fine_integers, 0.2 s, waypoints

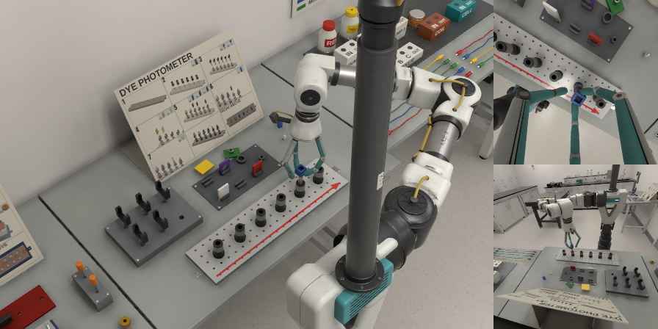R 434 -286 118, 1 3 -100, 3 -100 -3, 29, tips 0 -26 199, 17 8 199, -16 7 199. Base. Camera -328 556 1406, 51 -43 -75, -65 -76 0
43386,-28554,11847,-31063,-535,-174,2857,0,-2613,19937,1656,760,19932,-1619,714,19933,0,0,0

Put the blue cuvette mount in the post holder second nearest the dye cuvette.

43315,-28543,10380,-31060,-535,-198,1405,0,-2634,19941,878,631,19732,-828,552,19744,0,10,0
